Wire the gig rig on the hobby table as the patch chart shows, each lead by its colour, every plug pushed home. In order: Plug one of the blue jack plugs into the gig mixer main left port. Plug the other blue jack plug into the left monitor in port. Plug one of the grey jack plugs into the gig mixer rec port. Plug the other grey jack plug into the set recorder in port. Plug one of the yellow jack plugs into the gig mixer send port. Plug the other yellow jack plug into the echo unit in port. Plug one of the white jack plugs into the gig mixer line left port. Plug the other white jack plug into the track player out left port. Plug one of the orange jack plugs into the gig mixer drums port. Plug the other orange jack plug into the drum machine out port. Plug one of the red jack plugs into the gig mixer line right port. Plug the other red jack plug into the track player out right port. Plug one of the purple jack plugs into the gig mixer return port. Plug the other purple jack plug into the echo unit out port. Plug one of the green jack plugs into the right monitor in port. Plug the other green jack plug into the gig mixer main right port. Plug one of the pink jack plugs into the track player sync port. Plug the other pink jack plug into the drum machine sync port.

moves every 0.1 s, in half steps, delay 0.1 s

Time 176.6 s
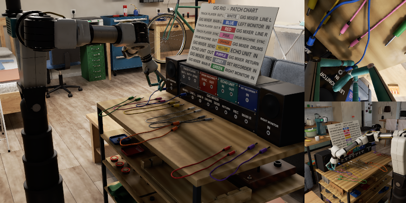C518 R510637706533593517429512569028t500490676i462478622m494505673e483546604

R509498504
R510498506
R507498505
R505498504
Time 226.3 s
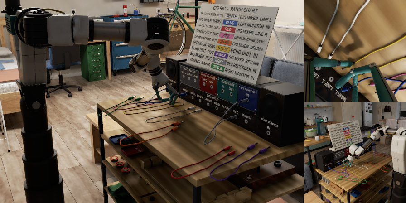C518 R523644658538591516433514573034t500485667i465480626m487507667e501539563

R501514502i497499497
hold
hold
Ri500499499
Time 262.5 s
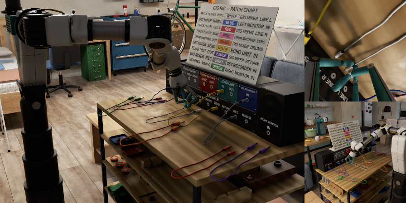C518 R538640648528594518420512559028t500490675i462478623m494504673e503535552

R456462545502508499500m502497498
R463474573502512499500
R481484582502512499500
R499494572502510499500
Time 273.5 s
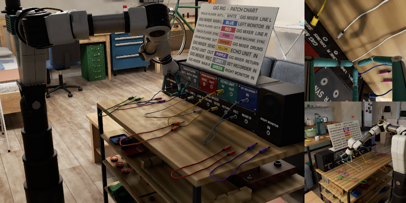C518 R533625659536591520422518560016t500485667i513507668m488507667e502523557

R492416423496498509500
R511434416496498509500e497456414
R533466411496500509500e497478419
R549490416497500508500e497494428
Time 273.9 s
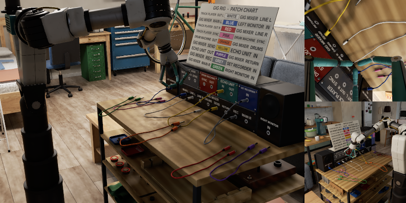C518 R533613644531593518421515559016t500485667i512507668m488507667e502516544

R551508433496500506500e498504447
R543512453
R525510474
R512504487498500501500
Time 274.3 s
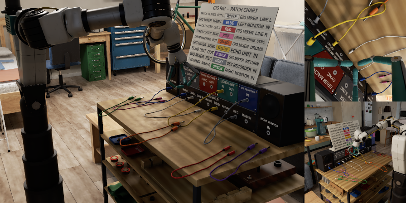C518 R541614635528594517420513559016t500485667i512507668m488507667e502516537

hold
hold
hold
Ri494496503
hold
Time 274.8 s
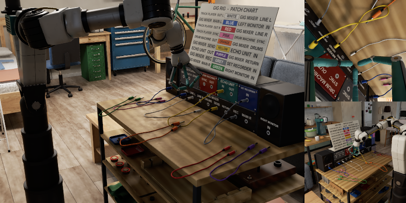C518 R541615634528595517420513559015t500485667i511506668m488507667e502517537

Ri488493492
Ri488493491
Ri488493491
Ri489494490
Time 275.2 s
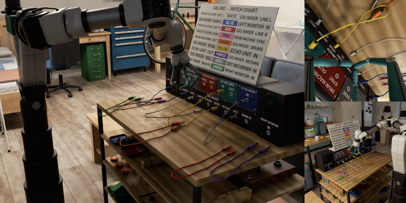C518 R541615634528595517420513559009t500485667i497498661m488507667e502517537

Ri489494490
Ri490495489
Ri491495489
Ri491495488
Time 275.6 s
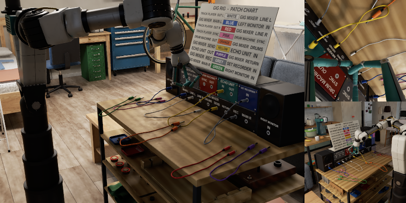C518 R541615634528595517420513559019t500485667i483491647m488507667e502517537

Ri492495489
Ri493496491
Ri493496492
Ri493496493
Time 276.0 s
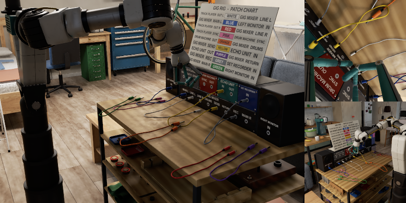C518 R541615634528595517420513559027t500485667i474485634m488507667e502517537

R499506503i497498497
R502524504i497498497
R508550507i497498497
R513574509
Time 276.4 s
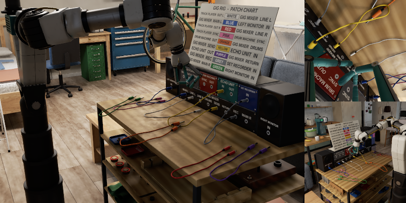C518 R541617634528595517420513559030t500485667i469482630m488507667e502519538

R517590511i497498497
R518600513i497498497e506558533
R518598513i497499497e504556534
R514588511502498499500i497499497e503552528
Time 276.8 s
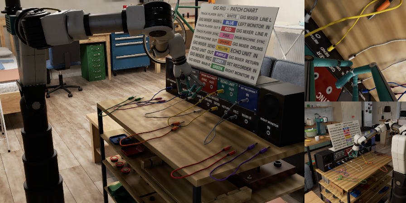C518 R545633637527595516420513559034t500485667i465480625m488507667e503527543

R511574508i497499497e501546520
R509554504
R507536505
R503524505
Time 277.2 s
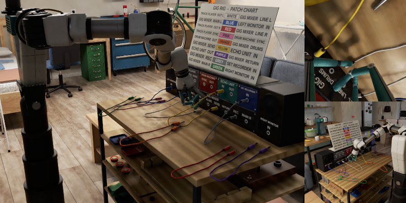C518 R547644638527595517420513558036t500485667i462479623m488507667e503533547

hold
R499504503
hold
hold
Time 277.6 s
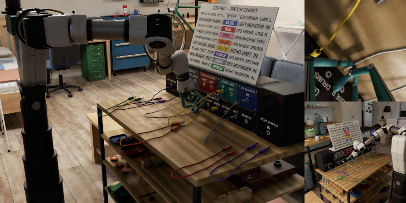C518 R548646638527595517420513558036t500485667i462479622m488507667e503535547

hold
hold
R497498499
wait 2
Rt500502502m503498502
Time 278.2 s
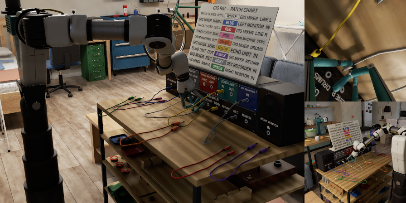C518 R548646638527595517420513558036t500485667i462479622m488507667e503535547

hold
Rt500502502
Rt500502502m503498502
Rt500502502
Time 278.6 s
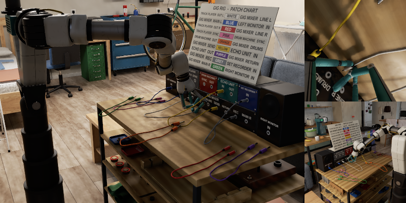C518 R548646638527595517420513558031t500488670i462479622m491505670e503535547

Rt500502502m503498501
Rt500502502m504498500
Rt500502502m504498499
Rt500502502m504497499
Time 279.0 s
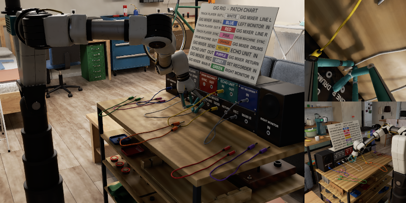C518 R548646638528595517420513558028t500489672i462479622m494504672e503535547

Rt500502502m504497498
Rt500502502
hold
Rt500502501m503496498
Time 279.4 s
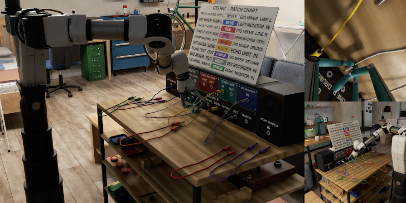C518 R548645638528594517420513558028t500490674i462479622m495505672e503534547

hold
hold
hold
hold
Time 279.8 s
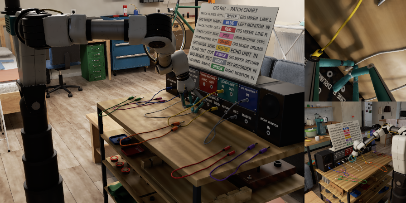C518 R548645638528594517420513558027t500490674i462479622m495505672e503534547

R496504502
R495500503t500502500m502496498
R494494501
R491484500
